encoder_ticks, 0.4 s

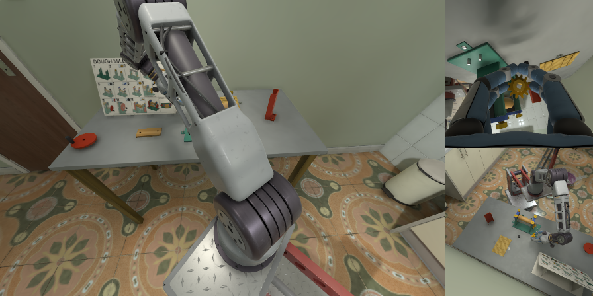R joints 15 45 75 -31 85 61, 842 -276 111, -47 -41 -78, 45 -87 18, 0, tips 18 -8 146, 18 5 146, -18 27 147, -18 -28 147. Torso joints 308. Base. Head -51 47. Camera 291 128 480, 43 -53 -73, -78 -62 0
2217,2558,2907,1690,3015,2745,0,18,-8,146,18,5,146,-18,27,147,-18,-28,147,308,0,0,2048,1463,2581

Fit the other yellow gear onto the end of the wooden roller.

2156,2580,2918,1746,3189,2460,0,18,-6,145,18,1,145,-18,22,146,-18,-23,146,308,0,0,2048,1465,2581
